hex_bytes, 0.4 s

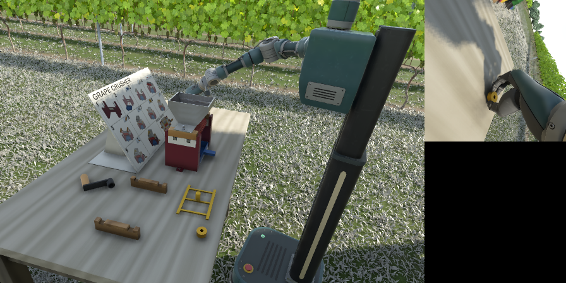R -72 526 1383, 2 91 40, -100 1 3, 20, tips 15 28 124, 24 63 125, 6 64 126, -10 40 60, -21 40 54. Base. Camera 1325, 4 48 88, 100 -8 0

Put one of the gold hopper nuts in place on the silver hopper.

8DB7724AB7CB8A6787F1780080080080080080080080080080180D7ED7FB8137DD800800800
